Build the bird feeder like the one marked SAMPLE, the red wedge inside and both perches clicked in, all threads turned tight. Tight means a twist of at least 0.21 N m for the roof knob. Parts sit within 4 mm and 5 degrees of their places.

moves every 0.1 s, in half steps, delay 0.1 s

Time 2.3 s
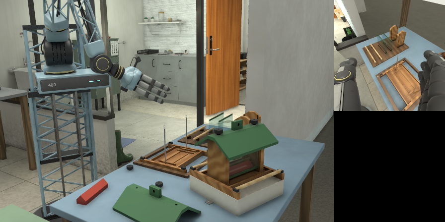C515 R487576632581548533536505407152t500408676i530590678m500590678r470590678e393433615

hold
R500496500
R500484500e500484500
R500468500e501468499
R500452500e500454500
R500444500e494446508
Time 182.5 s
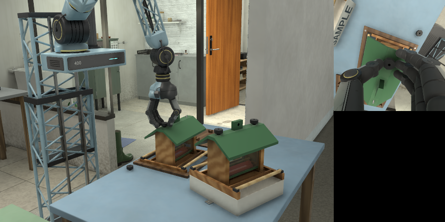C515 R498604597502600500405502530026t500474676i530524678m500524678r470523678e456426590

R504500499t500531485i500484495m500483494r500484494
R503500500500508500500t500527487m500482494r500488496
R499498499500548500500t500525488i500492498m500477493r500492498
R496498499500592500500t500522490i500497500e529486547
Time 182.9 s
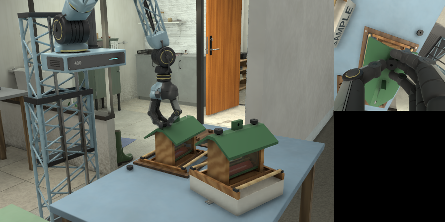C515 R499604597501600501409501541021t500482673i530508673m500527678r470508672e457426591

R496498499500620500500t500521491r500499501
R497498500500626500500t500518492i500502501m500477493r500501501
R496498501499628499500t500515494i500503501m500481495r500503502
R496500501497628500500t500513495i500504502m500483496r500504502
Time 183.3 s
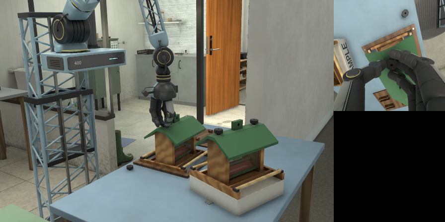C515 R499604596501600501459500591022t500482674i530508673m500527678r470507673e461425597

R497500503499628501500t500511496i500504502m500484496r500504502
R500500503500628500500t500510496i500504501m500484496r500504501
R499500501499626499500t500509497i500503501m500485496r500503501
R500500503497626500500t500508497i500503501m500486497r500503501
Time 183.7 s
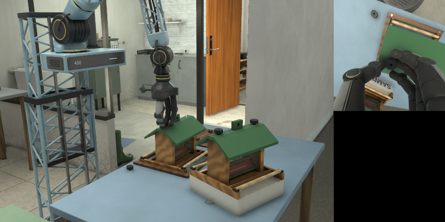C515 R498604596502600501553499585022t500481675i530513675m500526678r470512675e467423607

R500500503499626501500t500507497m500484496
R501500501500628500500m500485496
R501500501500628500500m500487496r500501500
R501500501500626500500t500510496e522502543
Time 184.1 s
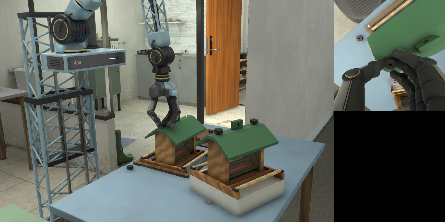C515 R497604597501600500599499513023t500479675i530514676m500525678r470514676e471423614

R501500501500624500500t500511496m500486496r500499500
R503500500500624500500
R503500500500626500500t500513496i500499500m500486496
R503500500500626500500
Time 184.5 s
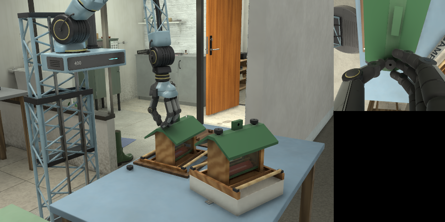C515 R497604598501600500574500433022t500479675i530514676m500524678r470513676e475424622

R503500500499626501500t500512496
R504502499499624501500t500511496e535514564
R503502497500622500500t500510496i500501500m500488496r500501500
R503500497499616499500t500508497m500488497r500502500e531518562
